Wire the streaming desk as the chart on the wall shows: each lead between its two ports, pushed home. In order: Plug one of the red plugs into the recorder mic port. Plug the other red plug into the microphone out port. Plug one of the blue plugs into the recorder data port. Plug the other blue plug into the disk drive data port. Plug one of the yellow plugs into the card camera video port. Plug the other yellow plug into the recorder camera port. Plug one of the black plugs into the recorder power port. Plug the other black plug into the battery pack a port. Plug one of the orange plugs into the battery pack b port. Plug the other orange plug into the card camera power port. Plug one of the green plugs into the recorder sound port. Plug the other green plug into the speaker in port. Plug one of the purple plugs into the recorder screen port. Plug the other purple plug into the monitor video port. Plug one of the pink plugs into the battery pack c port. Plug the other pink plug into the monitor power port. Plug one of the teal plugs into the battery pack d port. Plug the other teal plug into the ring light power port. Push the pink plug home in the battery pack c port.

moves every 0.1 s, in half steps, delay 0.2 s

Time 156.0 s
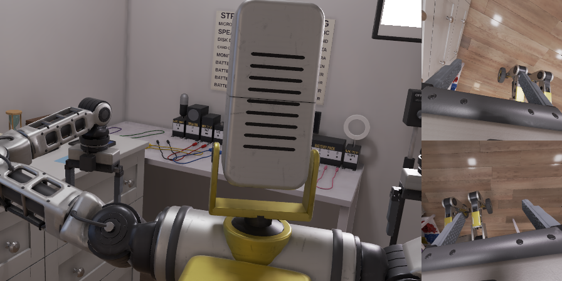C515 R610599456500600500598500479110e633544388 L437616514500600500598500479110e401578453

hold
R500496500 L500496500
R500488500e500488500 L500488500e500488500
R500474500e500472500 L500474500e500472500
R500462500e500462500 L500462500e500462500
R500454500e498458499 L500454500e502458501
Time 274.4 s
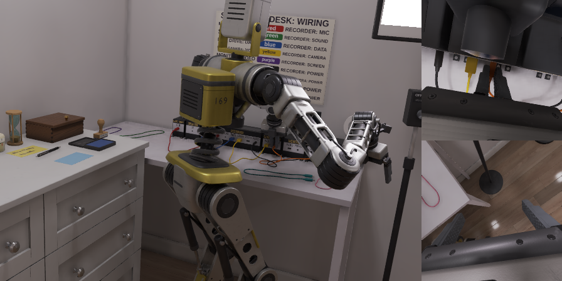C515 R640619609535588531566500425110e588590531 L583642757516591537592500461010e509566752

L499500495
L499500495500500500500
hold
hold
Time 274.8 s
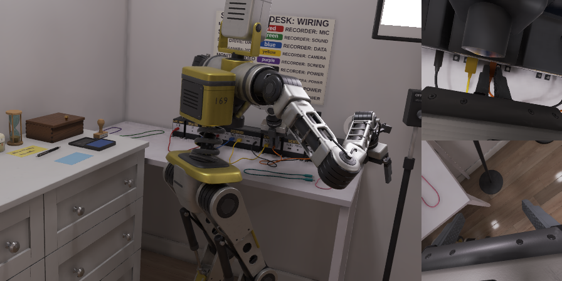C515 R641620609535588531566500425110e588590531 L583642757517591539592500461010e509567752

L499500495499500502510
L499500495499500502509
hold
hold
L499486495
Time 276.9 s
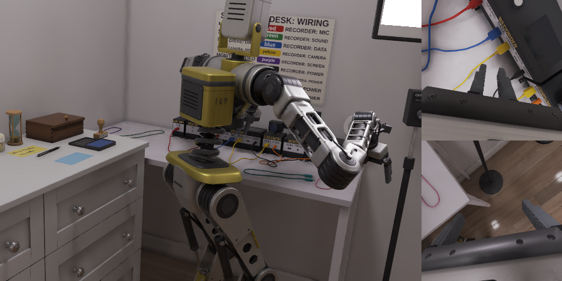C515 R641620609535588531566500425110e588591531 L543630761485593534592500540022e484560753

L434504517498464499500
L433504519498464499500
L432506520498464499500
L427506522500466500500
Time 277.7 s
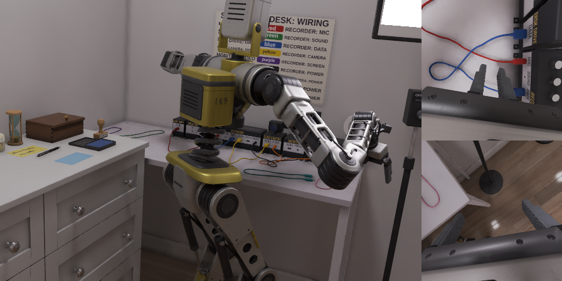C515 R641620609535588531566500425110e588591531 L512633769472594520559500581022e463554747

hold
L497500501
hold
hold
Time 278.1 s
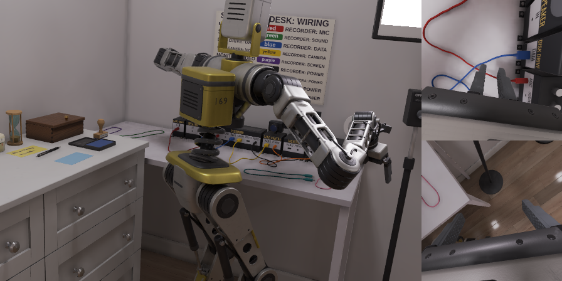C515 R640620609535588531566500425110e588591531 L504633771471594519557501582022e457551743

B500500505
B500500518
B500500531
R499500502 L497500501 B500500534
B500500524
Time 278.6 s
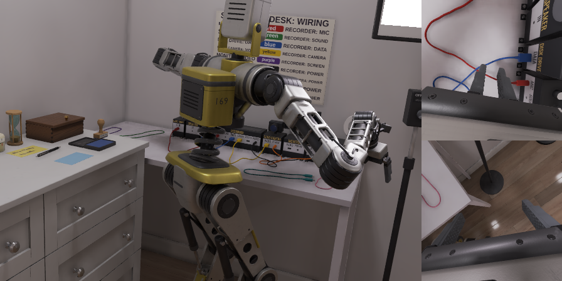C515 R641620612534588532568500427110e590591533 L501633771471594518555501584022e454552742

hold
R501500498 L503500499
hold
hold
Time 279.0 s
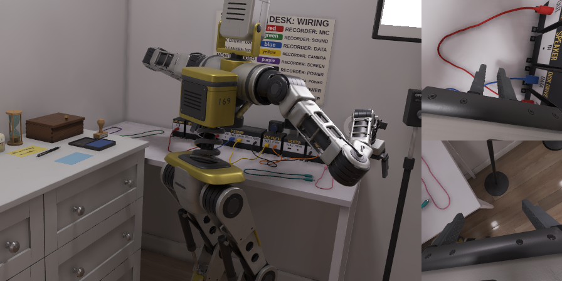C515 R641620621532588534573500432110e597591538 L490633769470594516549501587022e446551737

hold
L470500503500498500500
L440500507500492500500
L427500506498480499500
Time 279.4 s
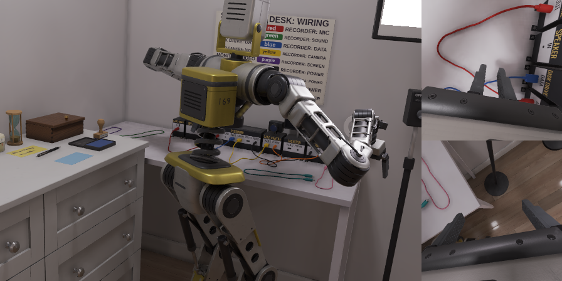C515 R642619621532588534573500432110e597591538 L491633770470594516549501587022e446551737

L427500506499470497500
L430500508499464497500
L433500507499462497500
L436500506501462498500
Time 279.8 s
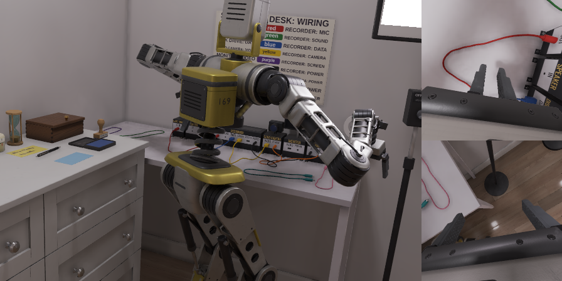C515 R642620621532588534573500432110e597591538 L477633771469594511536501593022e440548731

L439500506501462498500
L441500505499462497500
L441502505499464497500
L443502506501464498500
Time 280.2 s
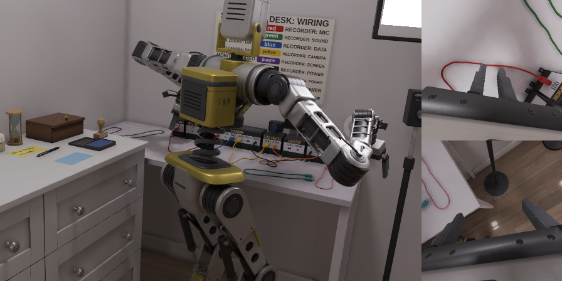C515 R642620621532588534573500432110e597591538 L462633772469595502508500600022e436545727

L443500506501462498500e489502487
L443500506501462498500
L443502506501464498500
L442502508501464498500
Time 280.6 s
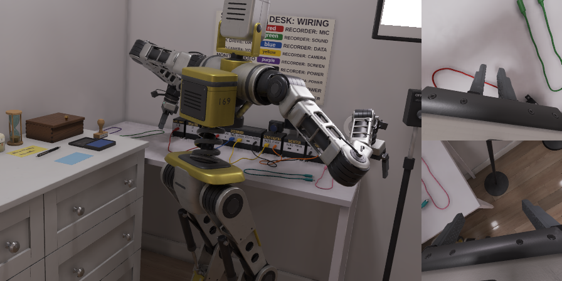C515 R642620621532588534573500432110e597591538 L450634774471595493479500598022e434544724

L440502507501462498500
L439502506501462498500
L438502507501464498500
L435504508503464499500
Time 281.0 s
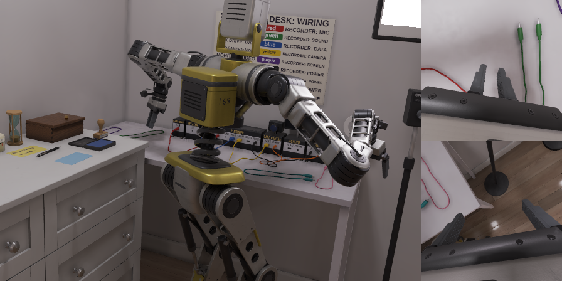C515 R642620621532588534573500432110e597591538 L437634775475596486453500588022e433545723

L431506506503464499500
L431508506501472498500
L435510508500482500500
L450514505502492501500
